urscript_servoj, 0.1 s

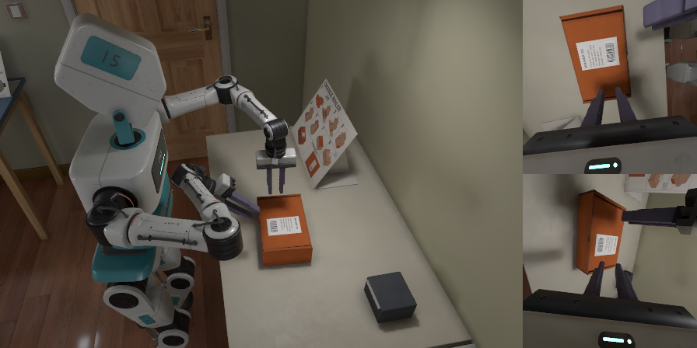R joints 96 20 -98 139 46 -104 24, 414 -53 198, 74 2 -67, 67 3 74, 26. L joints 97 21 -93 84 97 -90 -25, 499 74 169, 0 0 -100, -100 -3 0, 27. Torso joints 382. Base. Camera 424 -929 1156, 2 74 -67, 100 -4 -2
servoj([1.6772, 0.3516, -1.7146, 2.4281, 0.8031, -1.8076, 0.4266]) # right
rq_move(203) # right
servoj([1.6970, 0.3634, -1.6180, 1.4637, 1.6909, -1.5792, -0.4388]) # left
rq_move(200) # left
set_torso([0.382])
set_base([0.000, 0.000, 0.0000])

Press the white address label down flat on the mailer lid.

halt
